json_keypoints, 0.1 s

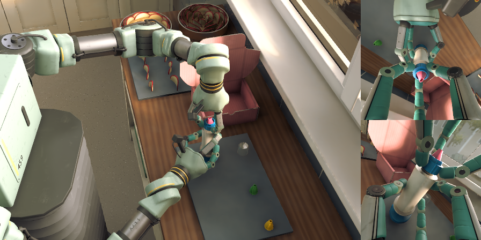R 553 189 862, 57 82 -6, 82 -57 0, 48, tips 0 -40 147, 24 15 146, -23 15 145. L 543 197 928, 3 3 -100, -100 5 -3, 31, tips 0 22 147, 19 -12 145, -19 -17 146. Base. Camera 474 -612 1839, -1 67 -74, 100 2 1
{"right": {"points": [485.5, 90.5, 869.4, 525.2, 208.5, 861.9, 581.6, 169.8, 862.0], "thumb": [0.0, -40.2, 146.8], "index": [24.5, 15.0, 145.5], "middle": [-23.4, 14.8, 145.0]}, "left": {"points": [539.7, 193.6, 1048.2, 518.0, 198.2, 927.6, 568.6, 195.9, 929.0], "thumb": [0.0, 22.2, 146.8], "index": [18.9, -11.6, 145.4], "middle": [-19.5, -16.8, 145.9]}, "base": [0.0, 0.0, 0.000]}

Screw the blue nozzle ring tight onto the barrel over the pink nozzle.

{"right": {"points": [485.5, 90.7, 868.5, 532.0, 204.3, 861.1, 575.7, 173.9, 861.2], "thumb": [0.0, -19.0, 141.0], "index": [20.2, -0.4, 141.2], "middle": [-22.2, 0.2, 141.8]}, "left": {"points": [540.0, 194.0, 1047.6, 525.5, 200.0, 927.3, 560.9, 195.1, 928.1], "thumb": [0.0, 15.7, 145.0], "index": [12.6, -13.6, 144.3], "middle": [-15.1, -4.7, 142.8]}, "base": [-0.1, 0.0, 0.000]}
